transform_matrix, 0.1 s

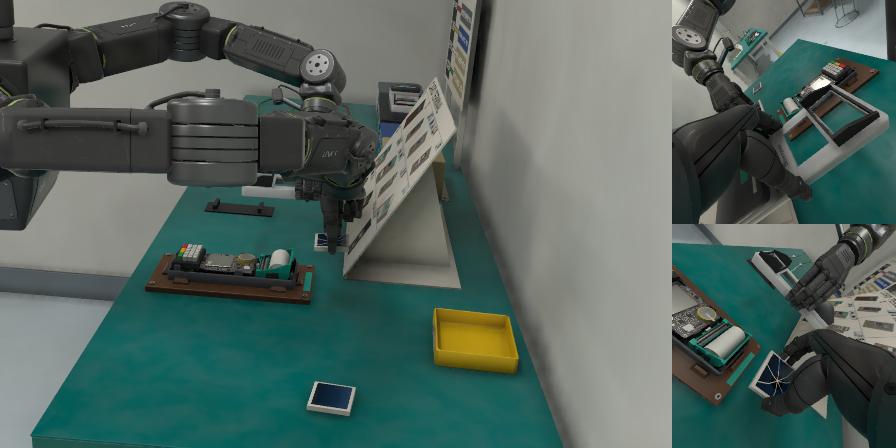R 532 11 95, 4 0 -100, 11 99 0, 51, tips 12 6 105, 20 70 105, 5 70 105, -8 35 47, -19 35 42. L 499 194 115, -3 -1 -100, 12 99 -1, 74, tips 13 6 105, 18 -82 106, 3 -80 106, -11 -80 104, -24 -90 85. Base. Camera 382 -1179 568, 12 93 -35, 99 -10 8
right matrix: -0.993 0.107 0.042 0.532 0.107 0.994 -0.002 0.011 -0.042 0.002 -0.999 0.095; gripper: 0.051; thumb: 0.012 0.006 0.105; index: 0.020 0.070 0.105; middle: 0.005 0.070 0.105; ring: -0.008 0.035 0.047; little: -0.019 0.035 0.042
left matrix: -0.992 0.123 -0.032 0.499 0.123 0.992 -0.010 0.194 0.030 -0.014 -0.999 0.115; gripper: 0.074; thumb: 0.013 0.006 0.105; index: 0.018 -0.082 0.106; middle: 0.003 -0.080 0.106; ring: -0.011 -0.080 0.104; little: -0.024 -0.090 0.085
base: 0.000 0.000 0.000

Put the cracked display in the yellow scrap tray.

right matrix: -0.993 0.107 0.039 0.534 0.107 0.994 -0.002 0.011 -0.039 0.002 -0.999 0.093; gripper: 0.037; thumb: 0.013 0.022 0.103; index: 0.019 0.062 0.104; middle: 0.005 0.062 0.103; little: -0.018 0.035 0.043
left matrix: -0.992 0.123 -0.034 0.501 0.124 0.992 -0.009 0.194 0.033 -0.013 -0.999 0.114; gripper: 0.058; thumb: 0.011 -0.039 0.103; index: 0.017 -0.061 0.108; middle: 0.004 -0.063 0.105; ring: -0.010 -0.072 0.104; little: -0.024 -0.087 0.087
